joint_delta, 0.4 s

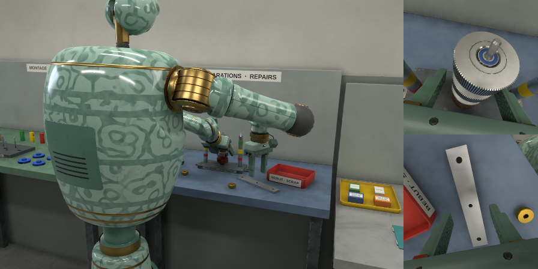R joints 70 48 -81 96 103 -99 8, 474 -265 906, 0 0 -100, -94 34 0, 56. L joints 75 -4 -102 70 47 -87 -57, 586 -62 924, 77 4 -64, 6 -100 1, 72. Torso joints 377. Base. Camera -737 -712 1372, 84 48 -25, 50 -87 1

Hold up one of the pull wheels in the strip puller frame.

R500500500500500500500500 L503503503506504495500468 B500500500
